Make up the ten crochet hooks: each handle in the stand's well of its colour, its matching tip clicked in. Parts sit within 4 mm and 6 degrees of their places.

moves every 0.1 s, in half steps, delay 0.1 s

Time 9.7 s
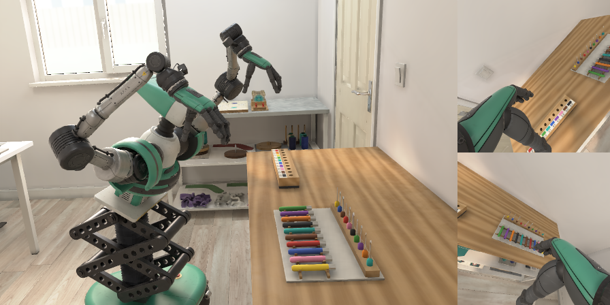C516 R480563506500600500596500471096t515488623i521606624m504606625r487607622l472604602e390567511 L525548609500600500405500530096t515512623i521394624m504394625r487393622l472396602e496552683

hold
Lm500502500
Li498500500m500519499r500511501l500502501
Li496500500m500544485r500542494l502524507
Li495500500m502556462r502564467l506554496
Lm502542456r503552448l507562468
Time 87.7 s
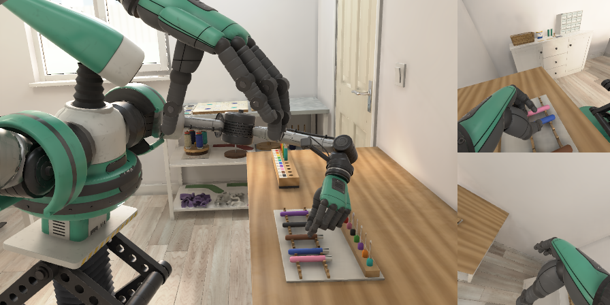C516 R497522353500600500597499475096t515488623i521606624m504606625r487607622l472604602e398511359 L542613467452587493502509600007t515469624i515436626m506457574r490459566l478460559e503567545

L501522498
L500514500
hold
L500502500
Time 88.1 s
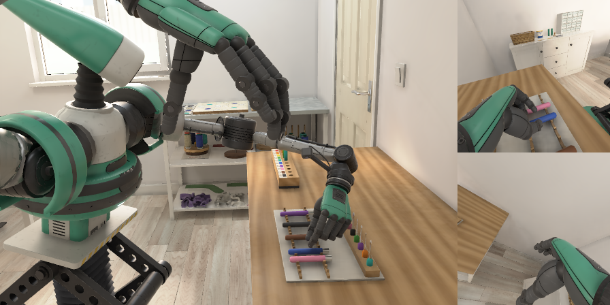C516 R497522354500600500597500475096t515488623i521606624m504606625r487607622l472604602e398511359 L542618466452587493502509600007t515469624i515436626m506457574r490459566l478460559e503570542

hold
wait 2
L500512500
L500522500500502500500
L497526501
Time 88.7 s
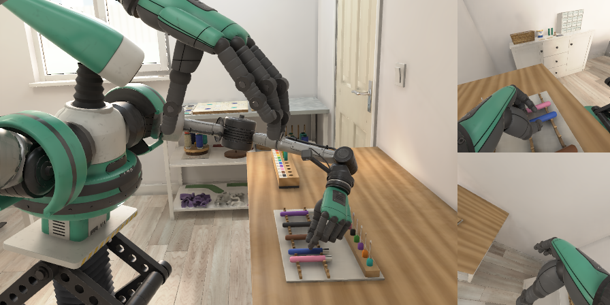C516 R497522354500600500597499475096t515488623i521606624m504606625r487607622l472604602e398511359 L542620466452587493502509600007t515469624i515436626m506457574r490459566l478460559e503570542

L498522499
L500516500
L500510500
hold
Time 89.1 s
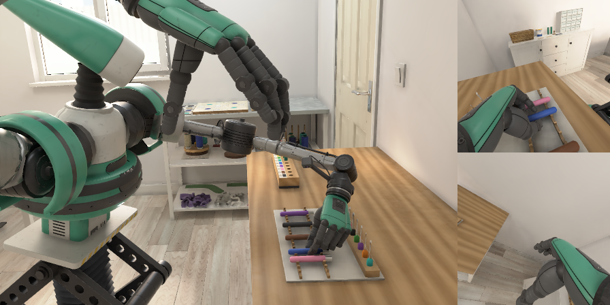C516 R497522354500600500597500475096t515488623i521606624m504606625r487607622l472604602e398511359 L542624466452587493502509600007t515469624i515436626m506457574r490459566l478460559e502573541

hold
hold
Lt500495500i501507500
hold
Li501508499
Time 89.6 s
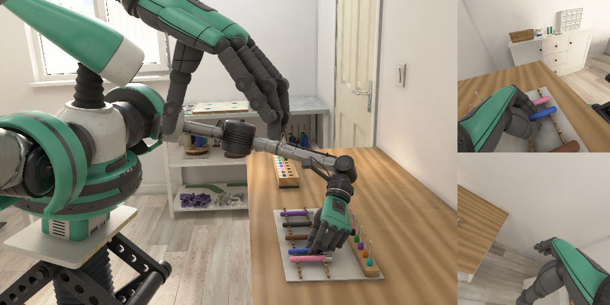C516 R497522354500600500597500475096t515488623i521606624m504606625r487607622l472604602e398511359 L542624466452587493502509600006t515468624i515437626m506457574r490459566l478460559e502573541

Lt499499499i500504498
Lt500494498i501508497m500500499r500500499l501500499
Lt501490496i502511496m500500497r500500497l501500497
L499496502t501490497
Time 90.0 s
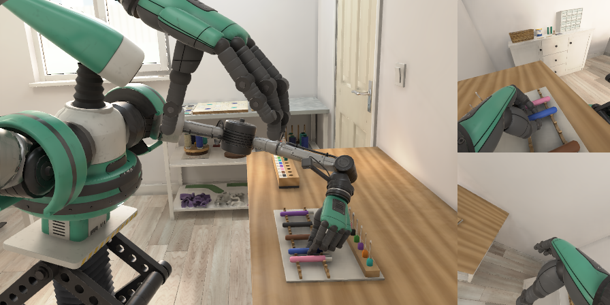C516 R497522354500600500597500475096t515488623i521606624m504606625r487607622l472604602e398511359 L542624466452587493502509600002t515467624i516442626m506456574r490459566l479460559e502573541

L499488502m500500497r500500497
L499474502m500500497r500500497l501500498
L499460502i501510497m500500497l501500498
L499446515503496497500m500500497r500500497l500500498e502470529
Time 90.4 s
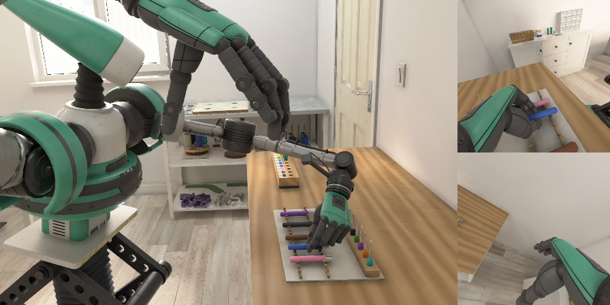C516 R497522354500600500597500475096t515488623i521606624m504606625r487607622l472604602e398511359 L542620466452587493502509600002t515466624i516442626m506456570r490459562l479460556e502572542

L500438534505494491500m500500497r500500497l500500498e495462554
L501438560509490486500e485458574
L500448585513486481500m500500497r500499497l500499498
L500460603515484478500
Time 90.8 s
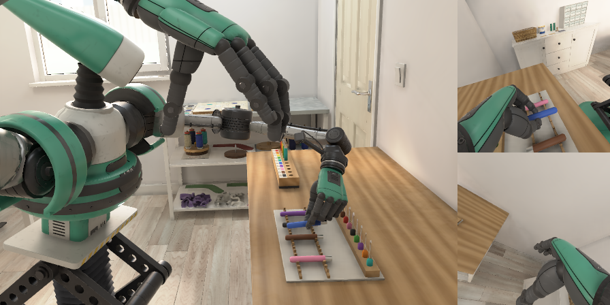C516 R497522353500600500597500475096t515488623i521606624m504606625r487607622l472604602e398511359 L542608475459591495497504600002t515466624i516442626m506456567r490460559l479460553e501565552

L500472609515484476500m500500497l500499498
L501482607518482475500
L501488605519482473500m500499498r499499499l500499499
L501492601519482473500
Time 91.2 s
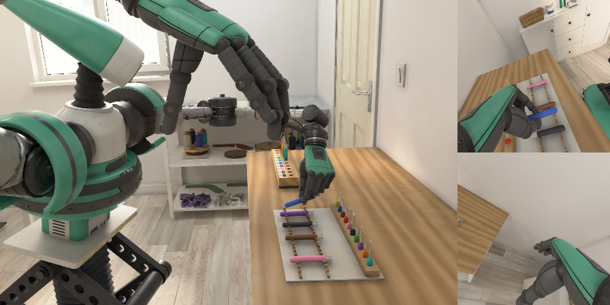C516 R497522354500600500597500475096t515488623i521606624m504606625r487607622l472604602e398511359 L543604498477597503484493598002t515466624i516442626m506456564r490459557l478459551e491559572

L500494596519482473500
L499496594519480473500
L500498592519480473500
L499498589519482473500
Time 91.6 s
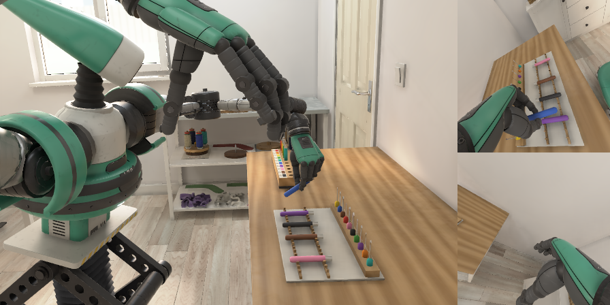C516 R497522354500600500597500475096t515488623i521606624m504606625r487607622l472604602e398511359 L544603519496599514467485593002t515466624i516442626m506455563r490458556l478458551e477555586

L499498589521482474500
L499498587521480474500
L500498585519480473500
L499498587519482473500
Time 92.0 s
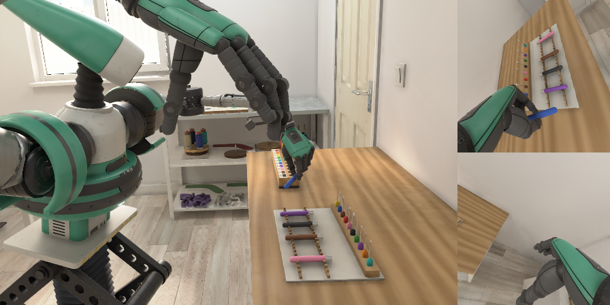C516 R497522354500600500597500475096t515488623i521606624m504606625r487607622l472604602e398511359 L544602536510596527453481586002t515466624i516442626m506455563r490458556l478458551e463552594

L499498587519482471500
L501500588519482471500e435492519
L501500590519480473500e440494512
L501498590519480473500e441494510
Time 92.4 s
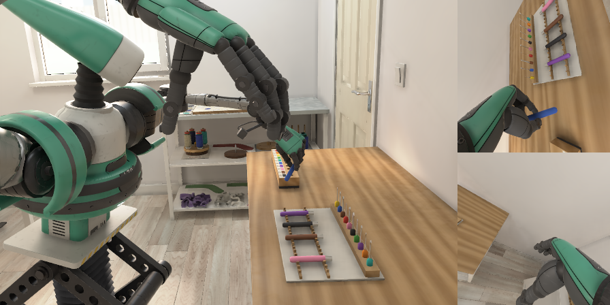C516 R497522354500600500597500475096t515488623i521606624m504606625r487607622l472604602e398511359 L545602558527586544436482575002t515466624i516442626m506455563r490458556l478458551e449550599

L502500592519482473500e444494507
L503498595519482471500e445494505
L501500601519480471500e450496503
L501502605519480473500
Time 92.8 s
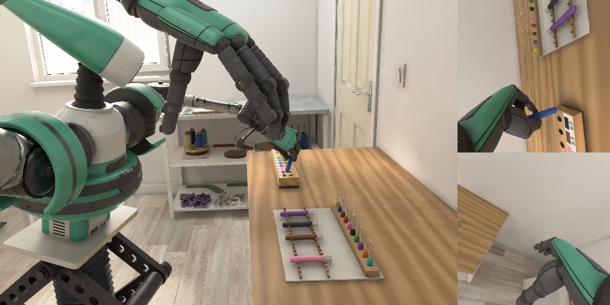C516 R497522354500600500597500475096t515488623i521606624m504606625r487607622l472604602e398511359 L546601579535573559423487562002t515466624i516442626m506455563r490458556l478458551e437549600

L504500608519482473500
L504500608518484475500
L503498608517484478500e477514500
L502502597513486481500
